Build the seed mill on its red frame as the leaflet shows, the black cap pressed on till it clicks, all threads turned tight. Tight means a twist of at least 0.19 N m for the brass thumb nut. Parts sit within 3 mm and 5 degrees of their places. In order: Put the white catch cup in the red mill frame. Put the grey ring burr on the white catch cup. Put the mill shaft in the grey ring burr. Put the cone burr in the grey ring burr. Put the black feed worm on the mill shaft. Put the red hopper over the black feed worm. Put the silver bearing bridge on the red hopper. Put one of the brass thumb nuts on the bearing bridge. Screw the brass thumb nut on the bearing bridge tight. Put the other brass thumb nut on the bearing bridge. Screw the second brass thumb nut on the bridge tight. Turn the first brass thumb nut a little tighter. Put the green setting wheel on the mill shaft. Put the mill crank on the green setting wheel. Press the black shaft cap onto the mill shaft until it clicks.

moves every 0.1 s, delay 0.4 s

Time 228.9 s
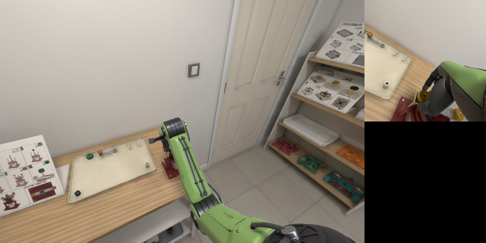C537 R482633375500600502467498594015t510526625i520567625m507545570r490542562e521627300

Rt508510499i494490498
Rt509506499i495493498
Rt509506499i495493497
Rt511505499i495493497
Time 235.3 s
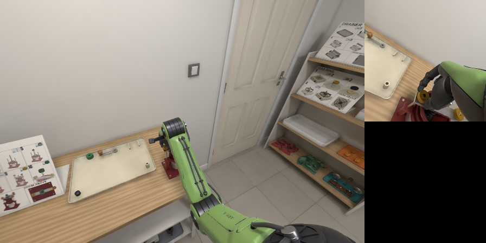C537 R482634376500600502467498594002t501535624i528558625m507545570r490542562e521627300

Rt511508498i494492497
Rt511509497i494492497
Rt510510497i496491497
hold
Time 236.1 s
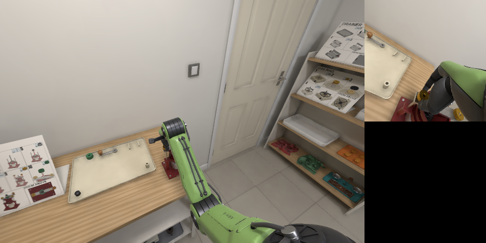C537 R482634375500600502467498594010t514530624i516564625m507545570r490542562e521627300

Rt488502500i511499500
Rt484506500i514495500
Rt488508499i511493499
Rt496508499i505492499
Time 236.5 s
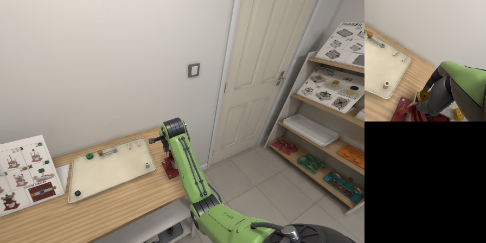C537 R482634375500600502467498594015t516526625i515567625m507545570r490542562e521627300

Rt504510499i498491498
Rt508510499i494489498
Rt509506500i495493498
Ri495494498
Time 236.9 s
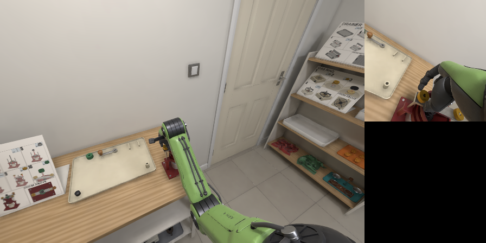C537 R482634375500600502467498594007t500532624i530562625m507545570r490542562e521627300

Rt509505499
Rt509505498i494494497
Rt511506498i494494497
Rt511507498i493494497
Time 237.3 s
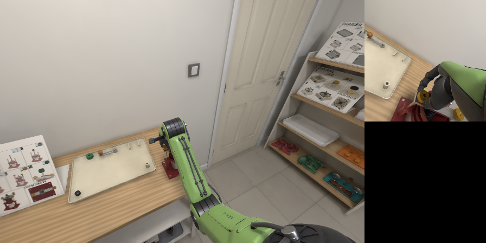C537 R482634376500600502467498594001t503535624i528558625m507545570r490542562e521627300

Rt511508497i494493497
Rt511509497i495492497
Rt509510497
Rt505500500i498501500
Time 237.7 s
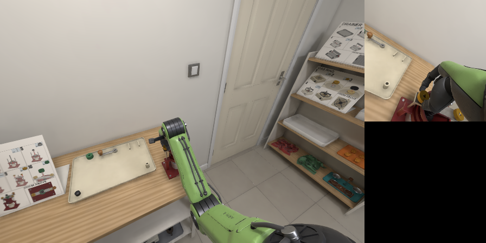C537 R482634375500600502467498594007t506532624i523561625m507545570r490542562e521627300

Rt503497500i499504500
Rt502496500i499505500
Rt497497500i502503500
Rt490500500i508500500
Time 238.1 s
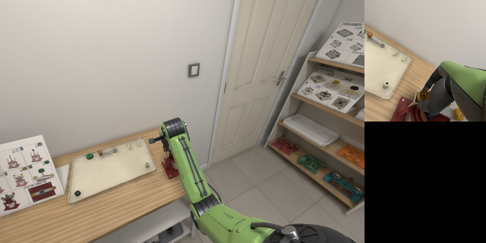C537 R482634375500600502467498594010t514529624i516563625m507545570r490542562e521627300

Rt485505500i514495500
R500500500t485508500i513493500
Rt492508500i507492500
Rt501509499i500491499
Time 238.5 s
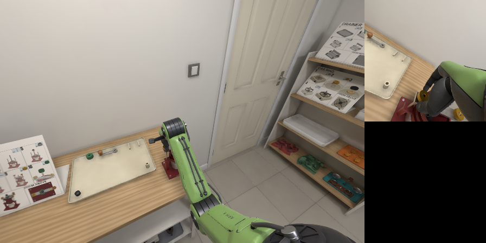C537 R482634375500600502467498594016t515526624i516568625m507545570r490542562e521627300

Rt508511499i495490498
Rt508510499i494490497
Rt509506500i495493498
Rt509505499i495494497
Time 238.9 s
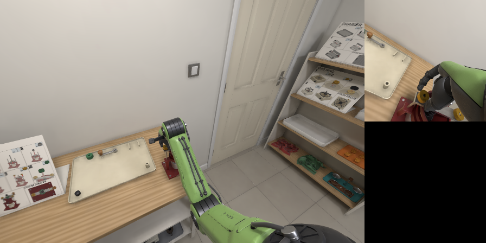C537 R482634376500600502467498594005t499533625i530560625m507545570r490542562e521627300

Rt510505498i495494497
Rt511505498i494494497
Rt512506498i494494497
Rt512508498i494493497
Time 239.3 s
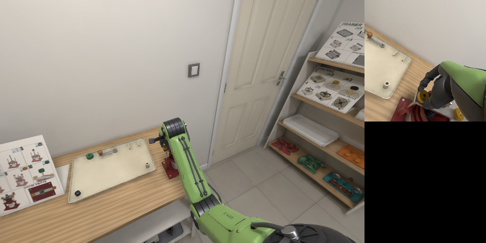C537 R482634376500600502467498594001t502535625i528558625m507545570r490542562e521627300

Rt511509497i494492497
Rt510510497
hold
Rt504499500i498502500
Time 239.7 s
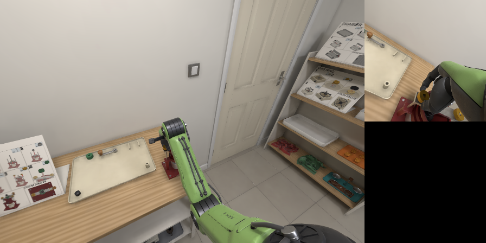C537 R482634375500600502467498594008t507531624i522562625m507545570r490542562e521627300

Rt503497500i499505500
Rt501497500i500504500
Rt494499500i506502500
Rt487503500i512497500
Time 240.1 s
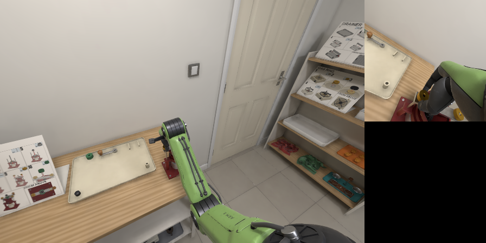C537 R482634375500600502467498594011t514529625i516564625m507545570r490542562e521627300

Rt485507500i515493500
Rt489508499i510492499
Rt498509499i503492499
Rt505510499i496491498
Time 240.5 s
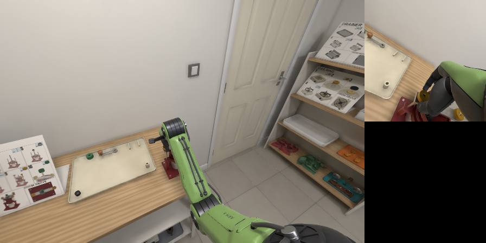C537 R482634376500600502467498594016t512526625i518568625m507545570r490542562e521627300

Rt509510499i494490498
Rt509506500i495493498
Rt509506500i495493498
Rt510506499i495493497
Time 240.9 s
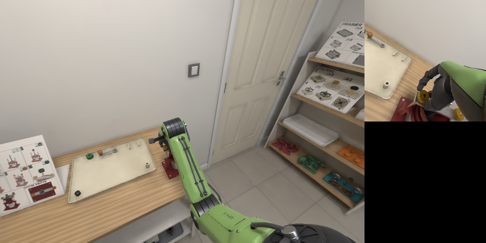C537 R482634376500600502467498594003t500535624i530559625m507545570r490542562e521627300

Rt511506498i494493497
Rt511507498i493493497
Rt512507498i493493497
Rt511509497i494492496
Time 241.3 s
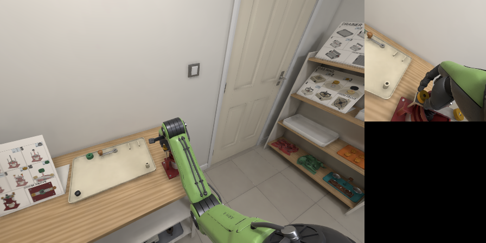C537 R482634376500600502467498594003t502534625i527559626m507545570r490542562e521627300

Rt510510497i496491497
hold
Rt504499500i498501500
Rt502496500i498504500
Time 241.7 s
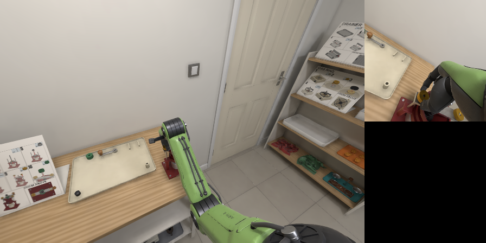C537 R482634376500600502467498594009t510530625i520563626m507545570r490542562e521627300

hold
Rt496497499i503503499
Rt489501500i510499500
Rt485505500i515495500
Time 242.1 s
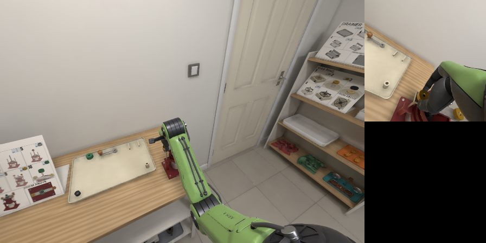C537 R482634375500600502467498594011t515529625i516565625m507545570r490542562e521627300

Rt486508500i513493500
Rt494509499i506492499
Rt502510499i498491498
Rt508510499i494490498
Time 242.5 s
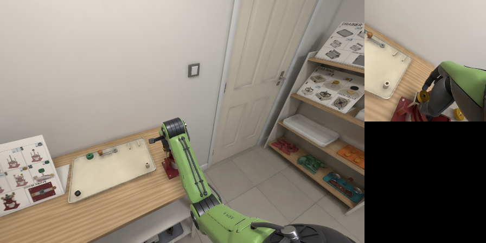C537 R482634375500600502467498594015t509526624i521567625m507545570r490542562e521627300

Rt509506500
Rt509505500
Ri495494498
Rt510505499
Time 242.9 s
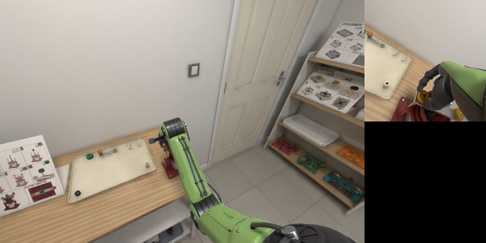C537 R482634375500600502467498594000t501536624i529558624m507545570r490542562e521627300

Rt511505498i494494497
Rt511506498i493494497
Rt512507498i493493497
Rt511509497i494492497
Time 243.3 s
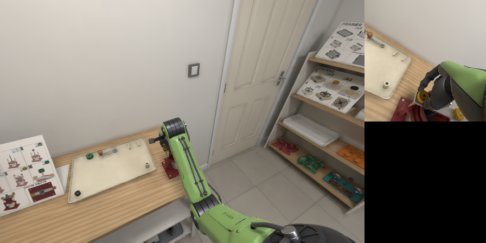C537 R482634376500600502467498594003t503535625i527559625m507545570r490542562e521627300

Rt510510497
Rt505500500i497501500
Rt503498500i499503500
Rt502496500i499505500
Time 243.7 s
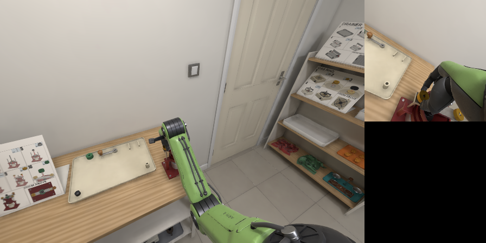C537 R482634376500600502467498594009t510530625i519563625m507545570r490542562e521627300

Rt499497499i502503499
Rt492499499i507501499
Rt486504500i513497500
R500500500t485507500i514494500
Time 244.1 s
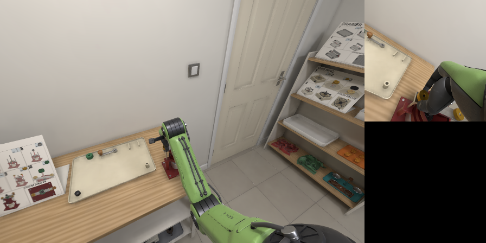C537 R482634375500600502467498594013t515528625i515565625m507545570r490542562e521627300

Rt491508500i509492500
Rt499509499i501491499
Rt506510499i495490498
Rt508510499i494490498
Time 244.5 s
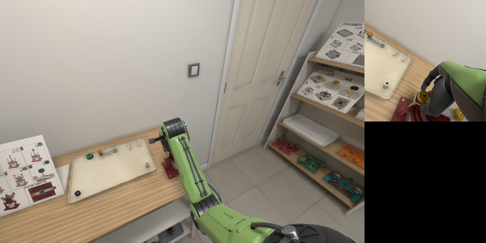C537 R482634375500600502467498594013t506527624i525566625m507545570r490542562e521627300

Rt509506500i495493498
Ri496494498
Rt510505499i495494497
Rt510506498i494494497
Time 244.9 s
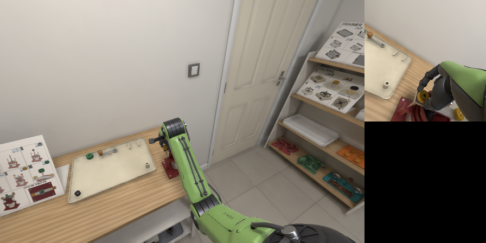C537 R482634376500600502467498594001t501535624i529558625m507545570r490542562e521627300

Rt511506498i493494497
Rt512507498i494493497
Rt512509497i494492497
Rt511510497
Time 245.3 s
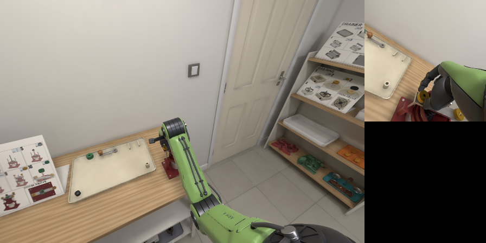C537 R482634376500600502467498594004t504534624i526560625m507545570r490542562e521627300

hold
Rt504500500i498501500
Rt503497500i499504500
Rt501497500i499504500
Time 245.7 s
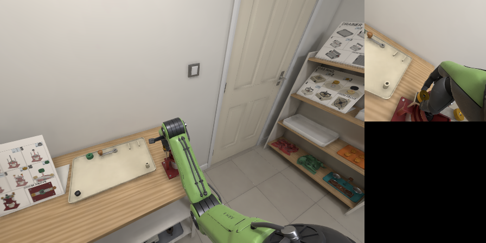C537 R482634376500600502467498594010t511529625i518563625m507545570r490542562e521627300

Rt496498499i505502499
Rt489502500i511499500
Rt485506500i515494500
Rt488508500i511493500
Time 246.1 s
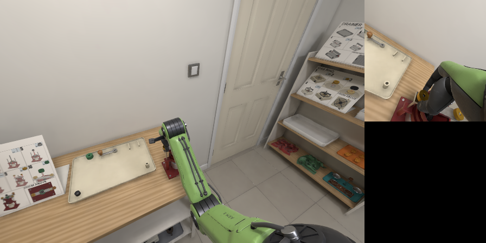C537 R482634376500600502467498594014t515527625i515566625m507545570r490542562e521627300

Rt495509499i504492499
Rt504510499i497491498
Rt508510499i494490498
Rt510507500
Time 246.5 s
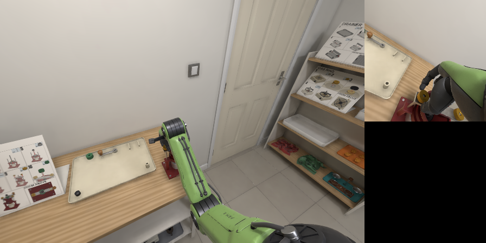C537 R482634375500600502467498594011t503529625i528564625m507545570r490542562e521627300

Rt509506500i495493498
Rt510506499i495493497
Ri494493497
Rt512506498i494493497
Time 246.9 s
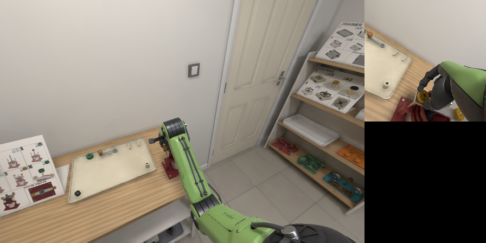C537 R482634376500600502467498594002t501535624i528559625m507545570r490542562e521627300

Rt512507498i493493497
Rt513508497i494492496
Rt511510497i495491497
hold
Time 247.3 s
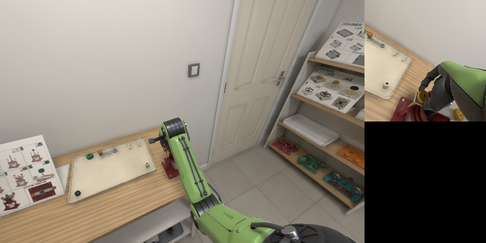C537 R482634376500600502467498594005t504533625i525561626m507545570r490542562e521627300

Rt504500500i498500500
Rt502497500i499503500
Rt502496499i499504499
Rt498497499i502503499
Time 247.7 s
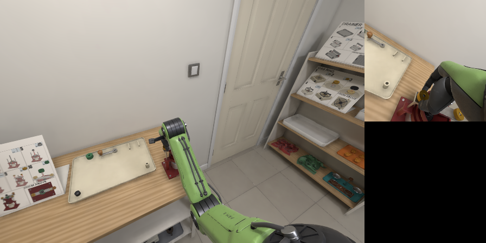C537 R482634375500600502467498594010t514530625i516564625m507545570r490542562e521627300

R500500500t491500500i509500500
Rt485504500i514496500
Rt485508500i513493500
Rt492508500i507492500
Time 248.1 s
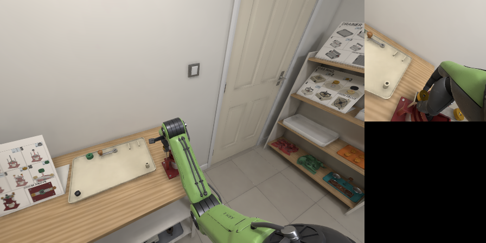C537 R482634375500600502467498594015t516527624i515567625m507545570r490542562e521627300

Rt501509500i500491499
Rt508510499i495490498
Rt509510499i494490497
Rt508506500i495494498
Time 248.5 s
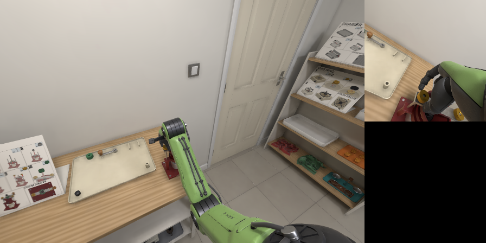C537 R482634376500600502467498594009t500531624i530563625m507545570r490542562e521627300

Rt509505500i495494498
Rt510505499i495494498
Rt510506498i494494497
Rt511506498i494494497
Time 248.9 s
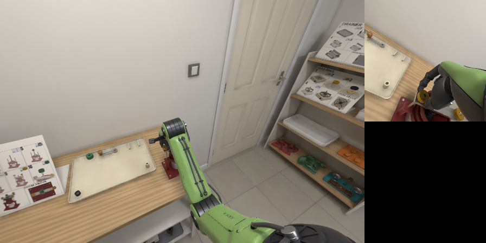C537 R482634376500600502467498594000t502536624i528558625m507545570r490542562e521627300

Rt511507497i493493496
Rt511509497i494492497
Rt510510497
hold
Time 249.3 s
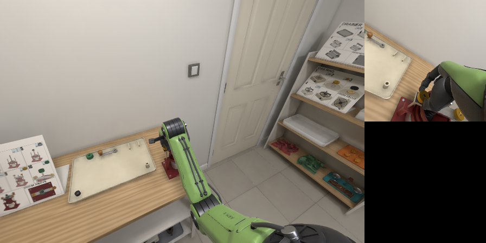C537 R482634376500600502467498594006t506532625i524561626m507545570r490542562e521627300

Rt503499500i499502500
Rt502496500i499505500
Rt500496500i501504500
Rt494498500i506502500
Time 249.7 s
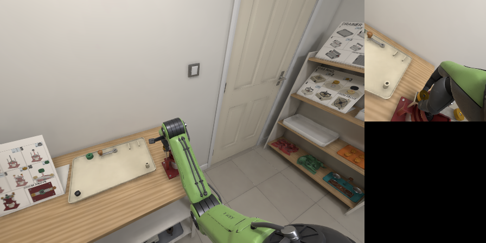C537 R482634375500600502467498594010t514530625i516563625m507545570r490542562e521627300

Rt487502500i512498500
Rt484507500i514494500
Rt489508499i510492499
Rt498509499i503492499
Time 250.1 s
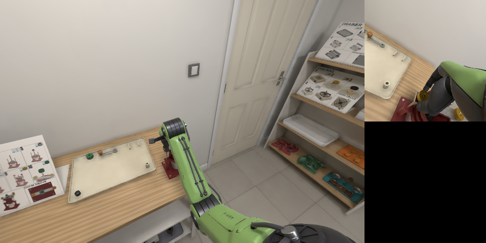C537 R482634376500600502467498594015t516526625i516567625m507545570r490542562e521627300

Rt505510499i496490498
Rt509510499i494490498
Rt509506500i495493498
hold
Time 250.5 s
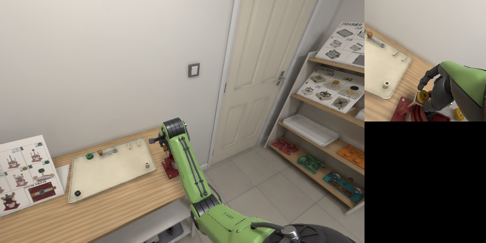C537 R482634376500600502467498594006t499532624i531561625m507545570r490542562e521627300

Rt509505499i495494497
Rt510505498i494494497
Rt511506498i493494497
Rt512507497i494493497
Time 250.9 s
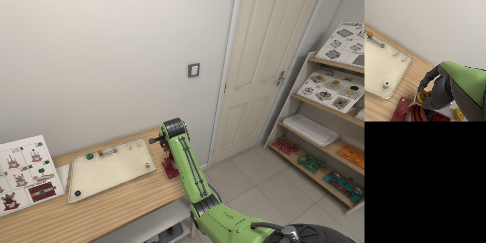C537 R482634376500600502467498594002t502535624i528558625m507545570r490542562e521627300

Rt512509497i494493497
Rt511510497i495492497
hold
Rt505500500i498501500
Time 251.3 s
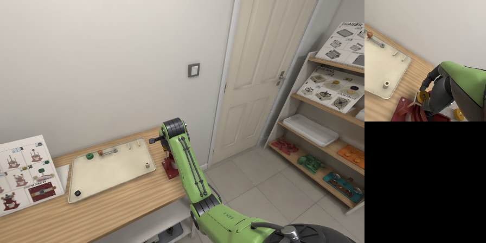C537 R482634376500600502467498594007t506531624i522562625m507545570r490542562e521627300

Rt503497500i499504500
Rt502497500
Rt497498500i504502500
Rt489501500i510499500
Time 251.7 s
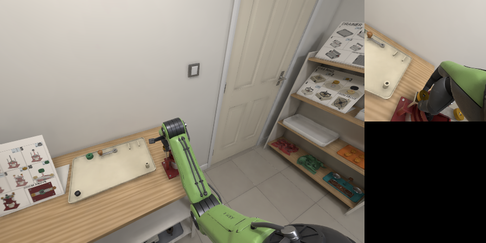C537 R482634376500600502467498594011t514529625i515564625m507545570r490542562e521627300

Rt484505500i514495500
Rt486508500i513493500
Rt494509499i506492499
Rt503510499i498491498
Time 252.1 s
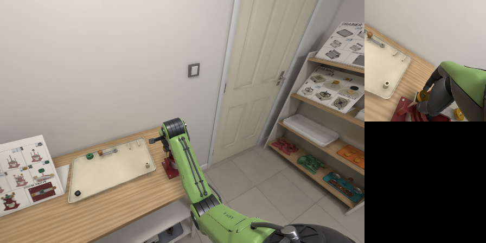C537 R482634376500600502467498594016t514526625i517568625m507545570r490542562e521627300

Rt508511499i494490498
Rt509506500i494492498
Rt509506500i495493498
Rt510506499i495493497
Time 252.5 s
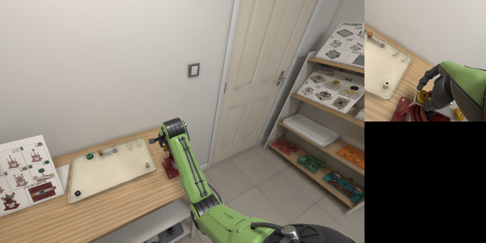C537 R482634376500600502467498594004t499534624i531560625m507545570r490542562e521627300

Rt511506498i495493497
Rt512506498i494493497
Rt512507498i493493497
Rt511508498i493492497
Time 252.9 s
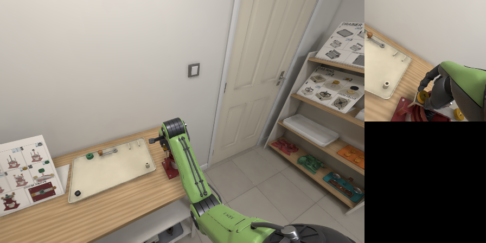C537 R482634376500600502467498594003t502535625i527559625m507545570r490542562e521627300

Rt510510497i494491497
Rt509510497
Rt505500499i498500499
Rt503498500i500503500
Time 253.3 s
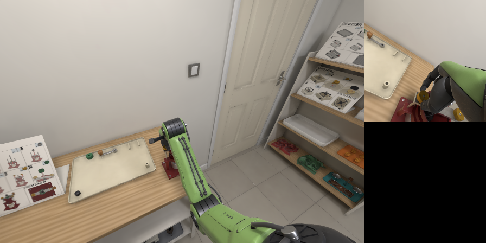C537 R482634376500600502467498594008t509531625i521563626m507545570r490542562e521627300

Rt502496500i500505500
Rt499497500i502503500
Rt492499500i507501500
R500500500t486504500i513496500
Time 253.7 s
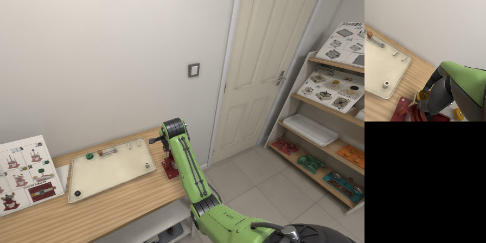C537 R482634375500600502467498594011t515529625i515564625m507545570r490542562e521627300

Rt485507500i514493500
Rt490508499i508492499
Rt499509499i501492499
Rt506510499i495490498
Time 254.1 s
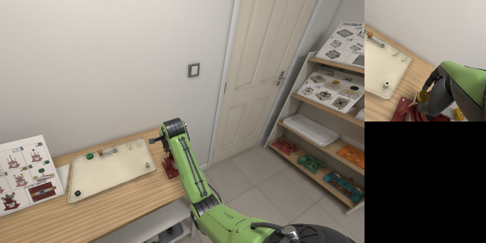C537 R482634376500600502467498594016t511526625i520568625m507545570r490542562e521627300

Rt509510499i494490498
Rt508506500i495493498
Rt509505500i496494498
Rt510505499i495494497
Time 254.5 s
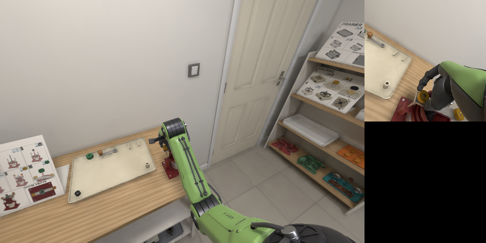C537 R482634375500600502467498594002t501535624i530558625m507545570r490542562e521627300

Rt510505498i494494497
Rt511506498i493494497
Rt511507498i493493497
Rt511509497i494492497
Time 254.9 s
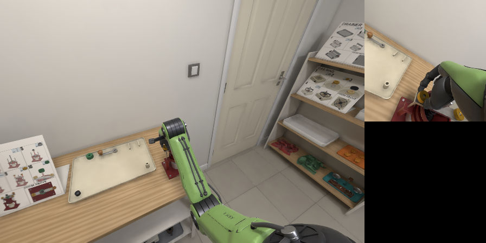C537 R482634376500600502467498594002t503535625i527558625m507545570r490542562e521627300

Rt510510497
hold
Rt504499500i499502500
Rt503496500i499505500
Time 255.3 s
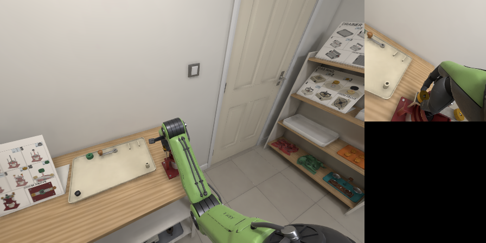C537 R482634375500600502467498594009t509530625i519563626m507545570r490542562e521627300

Rt501496500
Rt495498499i504502499
Rt488502500i511498500
Rt485506500i515494500
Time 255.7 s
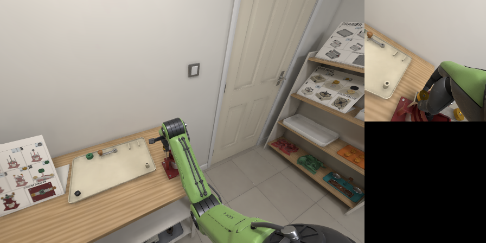C537 R482634375500600502467498594011t515529625i516565625m507545570r490542562e521627300

R500500500t488508500i511493500
Rt496509499i504492499
Rt503510499i497491498
Rt508510499i494490498
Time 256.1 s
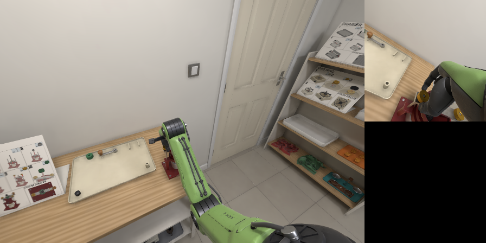C537 R482634375500600502467498594014t508527624i523567625m507545570r490542562e521627300

Rt509506500i495493498
hold
Rt509505499i495494497
Rt510505498i495494497
